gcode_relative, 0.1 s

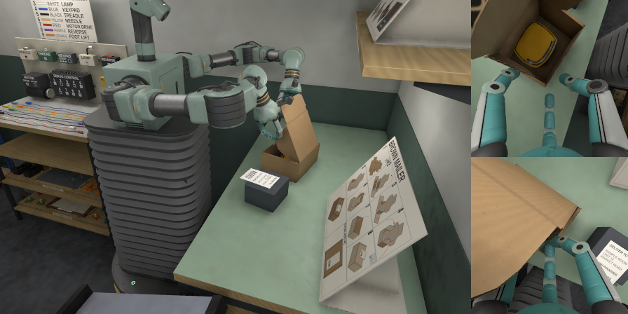R 501 16 167, 38 23 -90, -24 -91 -33, 2, tips 0 -12 147, 6 6 146, -6 4 147. L 525 202 176, 0 -45 -89, -74 -60 30, 59, tips 0 27 147, 47 -37 151, -23 -13 146. Base. Camera 571 -1003 645, -19 85 -49, 98 22 1

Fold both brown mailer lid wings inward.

T1 G91 G1 X-2.9 Y0.8 Z-6.2 A-1.2 B-2.8 C0.0 S0.0
T2 G91 G1 X-4.5 Y1.7 Z-5.2 A0.0 B0.0 C0.0 S58.9
